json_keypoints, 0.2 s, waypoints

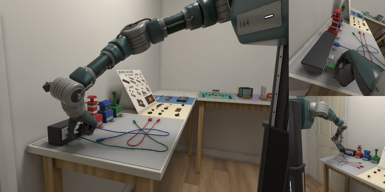R 588 -246 27, 27 -16 -95, -65 -76 -6, 0, tips 16 38 106, 19 53 108, 7 45 63, -10 43 56, -22 42 51. Base. Camera 524 428 281, -27 -95 -15, -96 27 1
{"arm": {"points": [555.3, -226.8, 140.7, 594.0, -238.1, 27.3, 581.0, -253.2, 26.1], "thumb": [15.9, 37.7, 106.4], "index": [19.3, 52.6, 108.1], "middle": [6.9, 45.0, 62.8], "ring": [-9.9, 43.1, 56.5], "little": [-21.6, 41.8, 51.2]}, "base": [0.0, 0.0, 0.000]}

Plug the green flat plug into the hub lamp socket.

{"arm": {"points": [561.1, -230.4, 141.7, 600.9, -242.9, 28.8, 587.7, -257.9, 27.6], "thumb": [19.0, 51.9, 98.4], "index": [21.9, 38.4, 99.1], "middle": [6.8, 45.0, 62.7], "ring": [-10.8, 43.1, 55.6], "little": [-21.6, 41.8, 51.6]}, "base": [0.1, 0.0, 0.000]}
